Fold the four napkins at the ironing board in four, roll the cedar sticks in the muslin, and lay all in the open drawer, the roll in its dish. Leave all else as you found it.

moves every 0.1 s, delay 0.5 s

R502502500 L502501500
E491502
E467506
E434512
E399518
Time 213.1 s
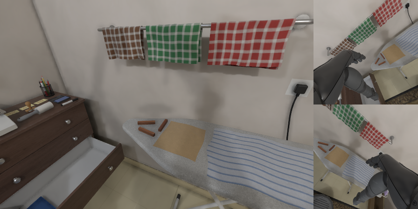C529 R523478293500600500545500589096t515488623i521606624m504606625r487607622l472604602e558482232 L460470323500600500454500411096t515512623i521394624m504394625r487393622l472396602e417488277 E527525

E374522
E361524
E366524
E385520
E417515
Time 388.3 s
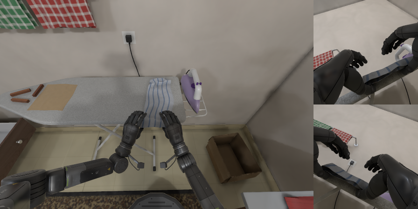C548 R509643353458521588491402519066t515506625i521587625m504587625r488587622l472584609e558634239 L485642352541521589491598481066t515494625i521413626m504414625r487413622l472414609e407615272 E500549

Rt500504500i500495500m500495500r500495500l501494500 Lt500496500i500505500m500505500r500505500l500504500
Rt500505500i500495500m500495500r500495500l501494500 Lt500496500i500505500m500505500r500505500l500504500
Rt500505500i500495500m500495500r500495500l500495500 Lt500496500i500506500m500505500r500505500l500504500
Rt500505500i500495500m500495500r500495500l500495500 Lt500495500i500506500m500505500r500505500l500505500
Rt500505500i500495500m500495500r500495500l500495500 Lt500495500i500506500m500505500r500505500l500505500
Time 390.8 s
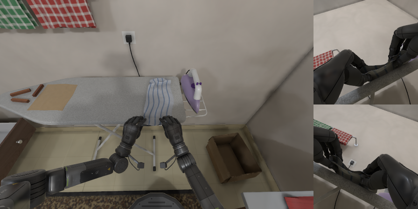C548 R508643353458521588491402519000t515538626i522551626m504549626r488550622l473549609e558634239 L485642352541521589491598481000t515463625i522450625m504450626r487453621l473451610e407615272 E500549

R501502500 Li496525487
R501503500t505539477 L500503500m501512493
R501503500 L501503500
R501503500 L500504499500499500500
R501503499 L500504499
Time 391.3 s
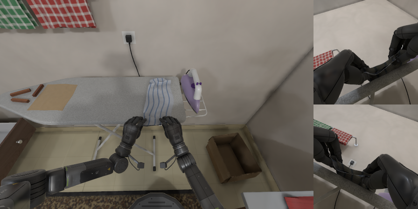C548 R508643353458521588491402519000t516541624i522552626m503547626r488547622l473549609e558634239 L485642352541521589491598481000t515460625i522449626m504453625r487453621l473452610e407615272 E500549

R501504499 Lm502511494
L500503500
R501503500 L500504500
R501503499 L500504500
R501503499 L500503499
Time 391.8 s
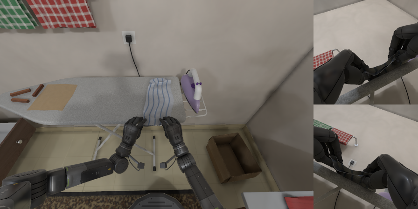C548 R509643353458521588491402519000t516542624i522552626m502546625r488547622l473549609e558634239 L485643352541521589491598481000t515460625i522449626m503453625r487453621l473452610e408616272 E500549

R501503499 L500503499
R501503499 L500503499
R501504499 L500503500
L500504500
R501504500 L500504500
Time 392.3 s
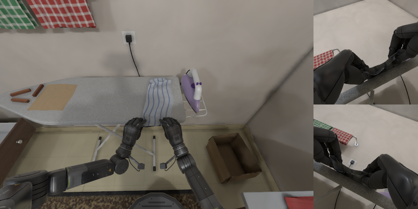C548 R509645352458521588491402519000t516542624i522552626m502546625r488547622l473549609e558634239 L485644352541521589492598481000t515460625i522449626m503453625r487453621l473452610e408616271 E500549

R501504500 L500504500
R501505499 L500504499
Rm503489493 L500504499
R501505499 L500505499
hold
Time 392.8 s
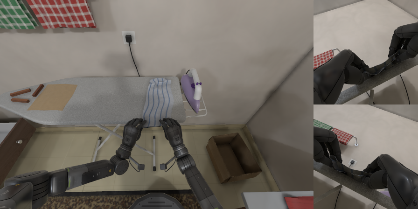C548 R509645352458521588491402518000t516542624i522552626m502547626r488547622l473549609e558634239 L484645352541521589492598481000t515460625i522449626m503453625r487453621l473452610e409617271 E500549

R501505500 L499505500
L499504501
R501504500
L500504502
hold
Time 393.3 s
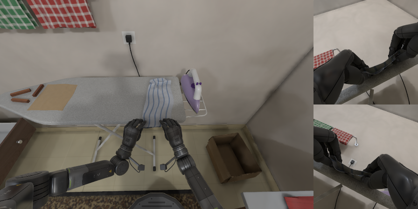C548 R509646352458520588491402518000t516542624i522552626m503548626r488547622l473549609e558634240 L485646351541520589492598481000t515460625i522449626m503453625r487453621l473452610e409617271 E500549

hold
Lt505462479i496524488m502510494
Lt504466483i497521490m502509495
Lt503470486i497519491m502508496
Li497520491
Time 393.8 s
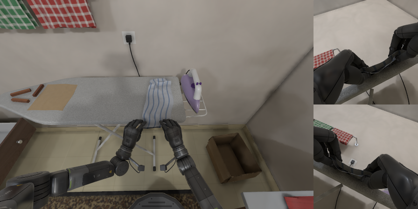C548 R509647352458520588491402518000t516542624i522552626m503548626r488547622l473549609e558634240 L485647351541520589492598481000t515459625i522448626m503453625r487453622l473452610e409617272 E500549

Lt504469485i497521491
Lt502474488i497519492m500508496r501503499
Lt501479492i498516494m499507497
Lt499484494i498512495m498505497r501502499
L500502502t499490497i497509497m499503498r500501500
R501500502 L500500502t499490497
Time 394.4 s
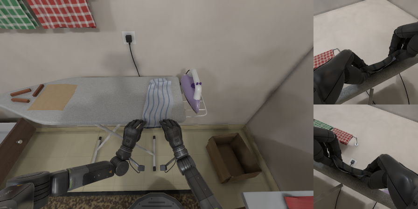C548 R509647352458520588491402518000t516542624i522552626m503548626r488547622l473549609e558634240 L484647351541521589492598481000t516459625i522447626m506452626r487453622l473452610e409617271 E500549

R501496503 L500496503
R501492504 L499491505
R501488505 L499486506
R502484506499500500500 L500484506499500501500t500489496m500503498
R502482506498500499500 L500482507498499502500t500487495i498511496m500504498
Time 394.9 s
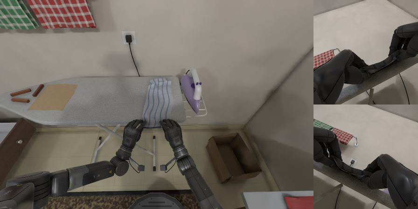C548 R509647352458520588491402518000t516542624i522552626m503548626r488547622l473549609e558634240 L484647351541521589492598481000t517459625i523447626m504453626r488453622l473452610e409617271 E500549

R502482507497500499500 L500482507497500502500t500486495i498512496r500500499
R502483508496500499500 L500482508497500501500t500485495
R502482509496500499500 L500482510497500501500t500484494i498513495m501504498
R502482510496500498500 L500482511496500502500t500482493i498513495
R502482511497500498500 L500483511496500502500t501481493i498514495m501505497
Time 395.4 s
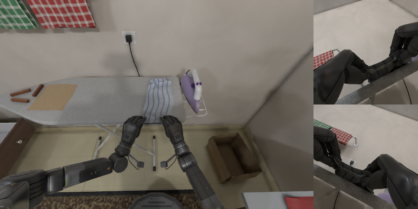C548 R509641354458522588491402520000t516542624i522552626m503548626r488547622l473549609e559634239 L484641353540522589491598480000t516459625i522447626m504453626r488454622l473452610e406615272 E500549

R502482511497500498500 L500483511496500502500t501480492
R502484511497500498500 L500484511497500502500t501479492i497515495
R501486510497500499500 L500486510497500502500t500478491i496515494m500506497r500501500
R501489508498500499500 L500490508t500477490
R501492506498500499500 L499493506499499501500t501476489i497517493m500506496
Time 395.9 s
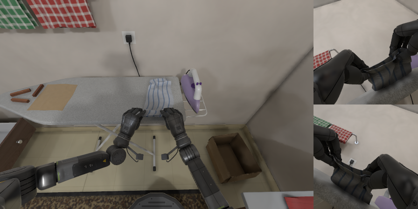C548 R509632358459529586488404526000t516543624i522552626m503548626r488547622l473549609e562634240 L484631358540529587488596474000t516460625i522448626m504453626r488454621l473452610e402611273 E500549

L499497503t502475489
R502499501 Lt502473488i499518492m501506496
L499501501500500500500t502472488r501501500
Lt502471487i498519492m502506497
Lt501470486
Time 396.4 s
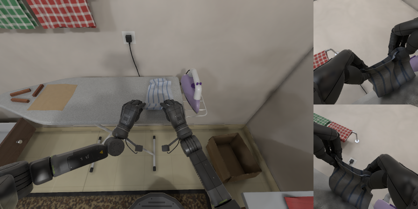C548 R509625363459534585485406531000t516543624i522552626m503548626r488547622l473549609e564633244 L484624362539534586486594469000t516460625i520447626m504454625r488455621l473452610e399608274 E500549

Lt501469485r500501499
Lt502468485i496520491m500506497
Lt502467484
Lt502466483i496521490m501506496
Lt503465483i497522490
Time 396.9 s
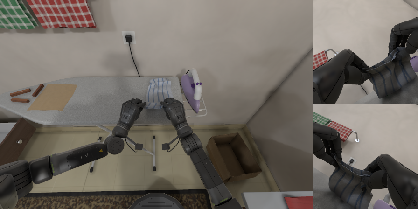C548 R509624363459535584485406531000t516543624i522552626m503548626r488547622l473549609e565633245 L484623363539534586486594469000t517460625i524449626m504456624r488456621l473452610e399608275 E500549

Lt503465481i497523489m502506496
Lt503464481m500508495
Lt503463480i496524488
Lt504463479i497525488m501509495
Lt504462478i497526487r500501500
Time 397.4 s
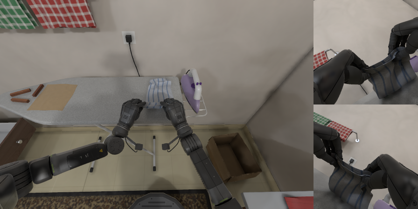C548 R509624363459535584485406531000t516543624i522552626m503548626r488547622l473549609e565633245 L484623363539534585486594469000t517459625i523448626m504455624r488457620l473452610e399608275 E500549

Lt504461477
R502498502 L500499502499499500500t504460477i496527487
R502495504499500500500 L500495504t504460476i496528486
R503490507498500499500 L501490507498500501500
R504487509498500499500 L502488510497500502500e496491508
R504483511497500499500 L502484512497500502500
R504480513497500498500 L502482514496500502500
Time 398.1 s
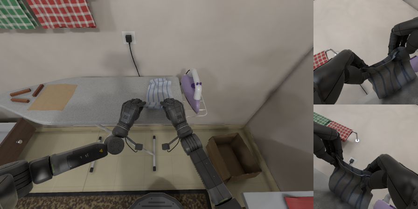C548 R509624363459535584485406531000t516543624i522552626m503548626r488547622l473549609e565633245 L484623363539534585486594469000t516458625i522447627m504455624r488457620l473452610e399608275 E500549

R504478513497501498500 L502480514496500502500
R504478513497501498500 L502479513496499502500
R503479512496500498500 L502479512497499502500
R503478512496500498500 L502479512496500502500
R503478511496500498500 L501478512496500502500
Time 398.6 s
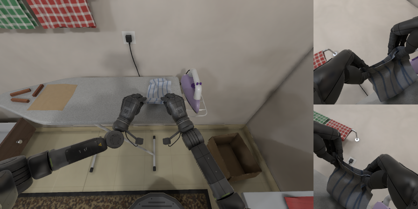C548 R510618367460538583484408534000t516543624i522552626m503548626r488547622l473549609e567633250 L485618367538538584484592465000t517459625i522447626m504455624r488458620l473452610e398605277 E500549

R503477511497500498500 L501478511496500502500e496480516
R502477510497500498500 L500479511497499502500e496479516
R502477510497500499500 L500479511496499502500
R502477510496500499500 L499479511496500502500
R502477510496500498500 L499477511496500502500
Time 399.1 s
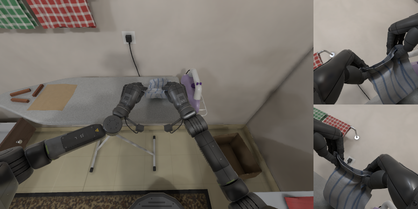C549 R511608373462545581481411540000t516543624i522553626m503548626r488547622l473549609e572630260 L486608373537545581482589459000t517459625i523447626m504455624r488458620l473452610e398601282 E500549

R501476510496500498500 L499477511496499502500
R501476510496500498500 L499477511496499502500
R502476510497500498500 L499477511496500503500
R502475510497501498500 L499477511496500503500e498469514
R501476509496501498500 L499477510496499502500e499469513
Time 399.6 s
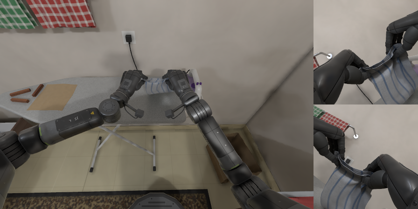C549 R512596379463551578479414546000t516543624i522553626m503548626r488547622l473549609e576625271 L487597379536551578479586453000t517458625i523447626m504455624r488458620l473452610e396591289 E500549

R501475508496500498500 L498477509496499502500e500470512
R501476507496500498500 L498477507496499502500e500471510
R502475506497500498500 L499476506496499502500t504460476e500470509
R502474503497500498500 L499476504497499502500
R502475501497500498500 L499476502497500502500
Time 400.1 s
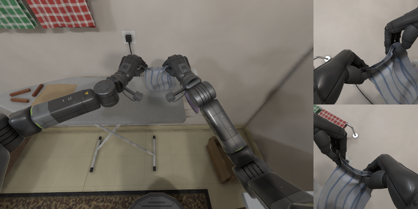C549 R512585384465557574476418551000t516543624i522553626m503548626r488547622l473549609e578617283 L487585384535558574476582448000t517458625i523447626m504455624r488458620l473452610e396579296 E500549

R502474499497500499500 L499476500497500502500
R502472498497500499500 L498474499497499502500
R502471496498500499500 L498473497497499502500
R502471495498501499500 L499472496e499470501
R502472494498501499500 L499473495498499502500
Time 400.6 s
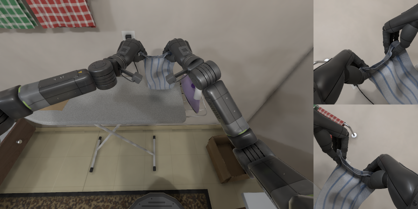C549 R511573387467563570473422557000t516543624i522553626m503548626r488547622l473549609e579608294 L487573387533563570474577442000t517458625i523447627m504455624r488458620l473452610e396566300 E500549

R502472493498500499500 L499474495498499502500
R502475493498500499500 L499477494497499502500
R502477492498500499500 L499479493
R501481491498500499500 L498483492498499501500
R502484490499500499500 L498486491498500501500
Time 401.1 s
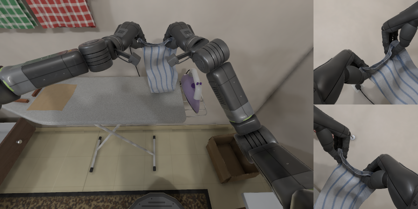C549 R511560386468567567472426560000t516543624i522553626m503548626r488547622l473549609e578600301 L487559386532567567472574439000t517458625i523447627m504455624r488458620l473452610e395554301 E500549

R502486487 L498488488
R502487484 L499489485
R502489480 L499490481
R503490477e505491503 L499491478e495489493
R502491475 L499493475e494488492
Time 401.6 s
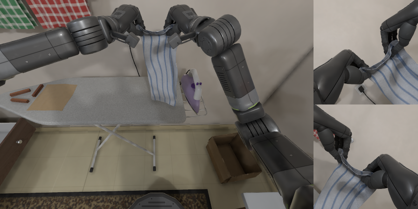C549 R511548383469570564470429563000t516543624i522553627m503548626r488547622l473549609e577592307 L487548383530570565471571436000t517458625i523447627m504455624r488458620l473452610e395544301 E500549

R502492473 L499493473
R502494473 L498496474
R502496474 L499497475
R502498478 L499499479
R502499483 L499500483
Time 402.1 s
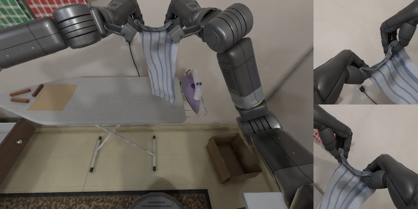C549 R511542375469570564470429564000t516543624i522553627m503548626r488547622l473549609e578589308 L487542375530571564470570436000t517458625i523447627m504455624r488458620l473452610e393540298 E500549

R502500489 L499501490
R502500495
hold
hold
hold
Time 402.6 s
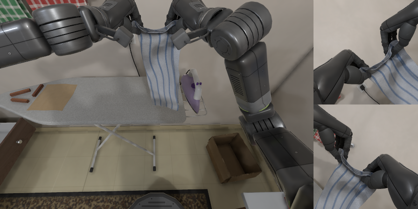C549 R511540363469570564470429563000t516543624i522553627m503548626r488547622l473549609e579588309 L487539363530571564470571436000t517458625i523447627m504455624r488458620l473452610e390537295 E500549

hold
hold
hold
hold
hold
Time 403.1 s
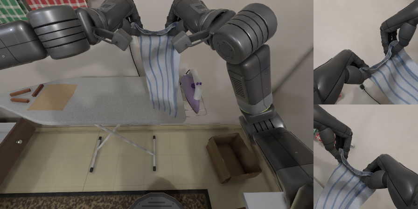C549 R512540360469570564470429564000t516543624i522553627m503548626r488547622l473549609e579588309 L487539360530571564470570435000t517458625i523447627m504455624r488458620l473452610e389537295 E500549

hold
hold
hold
hold
hold
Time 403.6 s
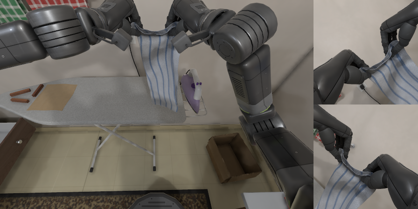C549 R511540360469570564470429564000t516543624i522553627m503548626r488547622l473549609e579588309 L487539360530571564470570435000t517458625i523447627m504455624r488458620l473452610e389537295 E500549

hold
hold
hold
hold
hold
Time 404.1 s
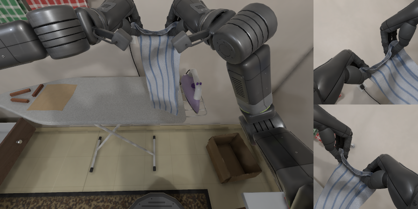C549 R511540360469570564470429564000t516543624i522553627m503548626r488547622l473549609e579588309 L487539360530571564470570435000t517458625i523447627m504455624r488458620l473452610e389537295 E500549

hold
hold
hold
hold
hold
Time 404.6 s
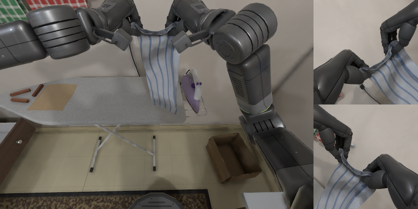C549 R511540360469570564470429564000t516543624i522553627m503548626r488547622l473549609e579588309 L487539360530571564470570435000t517458625i523447627m504455624r488458620l473452610e389537295 E500549

hold
R503500495499500500500 L500501496499499501500
R503500491498500499500 L501502491
R503500486497501498500 L502502486498499502500
R503501483497501498500 L502503482497499502500
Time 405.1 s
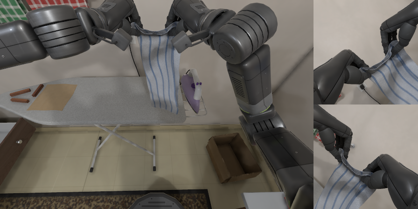C549 R511540360469570564470429564000t516543624i522553627m503548626r488547622l473549609e579588309 L487539360530571564470570435000t517458625i523447627m504455624r488458620l473452610e389537295 E500549

R503503481496500498500 L502504480496499503500
R503505480495500498500 L502507480495499503500e501489498
R503506482495500498500 L502508482495499503500e502488498
R502508484495500497500 L501510484495499503500
R502511485496500498500 L501513485496499503500
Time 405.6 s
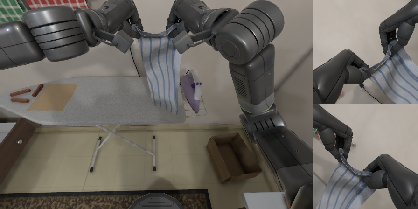C549 R512540356471573562469432566000t516544624i522553627m503548626r488547622l473549609e579587309 L488540357529573562470569434000t517458625i523447627m504455624r488458620l473452610e389536294 E500549

R501514486496500498500 L500516486496499502500
R501518487497500499500 L500520488497500502500
R501521489497500499500 L499522490497500502500
R501523493498500499500 L499524493
R502524497 L500525496498499501500
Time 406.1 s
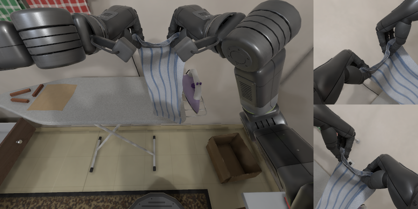C549 R513543348474579556466438571000t516544624i522553627m503548626r488547622l473549609e579585310 L489543348525578557468562429000t517458625i523447627m504455624r488458620l473452610e390533294 E500549

R502524499499500499500 L500526499
R502526499 L500527500e499510502
R501525499 L499527500e500509501
R501523499 L499524500
R501518499 L499520500
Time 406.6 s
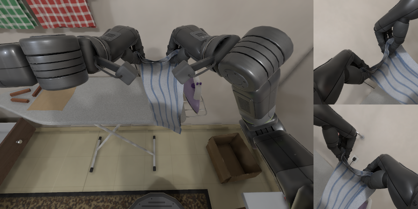C549 R513553343475581552465442574000t516544624i522553627m503548626r488547622l473549609e580590307 L489553343524581553466558426000t517458625i523447627m504455624r488458620l473452610e390536295 E500549

R502514501501501500500 L499515501
R502510507502501501500 L499511507501500500500
R502507513 L499508513
R502505519502500501500 L499507520502499500500
R502504523 L499506524502499499500
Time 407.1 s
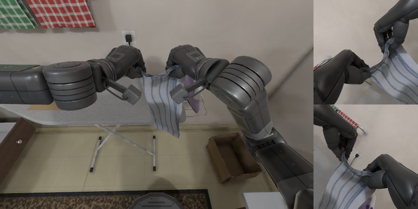C549 R513564343475582551464443574000t516544624i522553627m503548626r488547622l473549609e584599300 L489564343523582553466558425000t517458625i523447627m504455624r488458620l473452610e390541296 E500549

R502504526502500501500 L498506526
R502504527502500501500 L498506527502500500500e503502502
R502505525502500501500 L499506525502500500500e504500503
R502506522502500501500 L499507523502499500500
R502507520 L498509520502499499500
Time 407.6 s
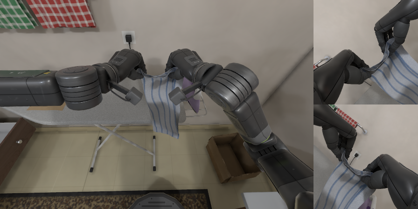C549 R513568348475581554466441573000t516544624i522553627m503548626r488547622l473549609e586603296 L489568349524580554467559427000t517458625i523447627m504455624r488458620l473452610e390546296 E500549

R502509519502501501500 L498511519
R501511518503501501500 L498512518502499499500
R502513518 L498514518502499500500
R502514517502500501500 L499515518502500500500
R502514517502500501500 L499516518502500500500
